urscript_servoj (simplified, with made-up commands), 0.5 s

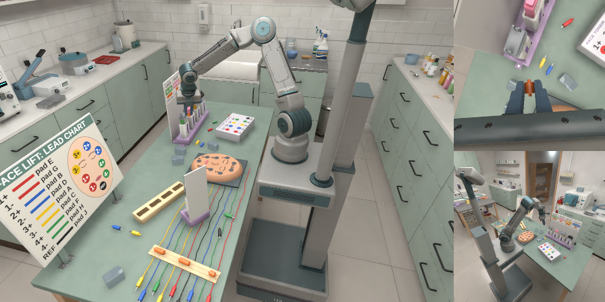R joints 47 31 56 108 -50 55 -84, 565 -79 215, 17 -22 -96, -89 -46 -5, 15. Torso joints 564. Base. Camera 61 1022 831, 22 -78 -58, -96 -27 -1
servoj([0.8146, 0.5471, 0.9829, 1.8772, -0.8693, 0.9602, -1.4581])
rq_move(220)
set_torso([0.564])
set_base([0.000, 0.000, 0.0000])

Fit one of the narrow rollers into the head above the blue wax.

servoj([0.8451, 0.6255, 0.7954, 1.6814, -1.0206, 1.0074, -1.3951])
rq_move(224)
set_base([0.000, 0.000, -0.0003])
